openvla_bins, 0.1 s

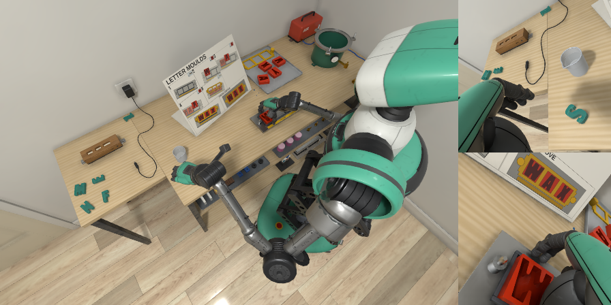R 192 -181 1109, 2 48 88, -58 -71 40, 81, tips 15 -1 124, 24 96 125, 6 95 125, -10 40 61, -22 40 56. L -127 96 796, 1 49 87, 86 44 -25, 96, tips 15 12 123, 21 -106 124, 4 -106 125, -13 -107 122, -28 -104 102. Base. Camera 1713, -1 -48 -88

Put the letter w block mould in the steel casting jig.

128 128 128 128 128 128 202 128 128 128 128 128 128 128 126 128 128 128 129 128 128 129 128 128 128 128 128 128 255 128 128 128 128 128 128 128 128 128 128 128 128 128 128 128 128 128 128
